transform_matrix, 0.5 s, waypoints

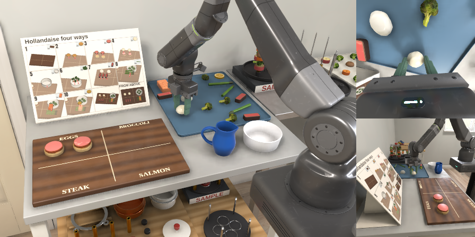R 615 157 32, 0 0 -100, -92 -38 0, 44. Base. Camera -384 551 696, 78 -30 -55, -34 -94 3
matrix: 0.382 -0.924 0.003 0.615 -0.924 -0.382 -0.003 0.157 0.004 -0.001 -1.000 0.032; gripper: 0.044
base: 0.000 0.000 0.000

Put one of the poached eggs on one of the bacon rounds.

matrix: 0.382 -0.924 0.002 0.614 -0.924 -0.382 -0.003 0.159 0.004 -0.001 -1.000 0.047; gripper: 0.043
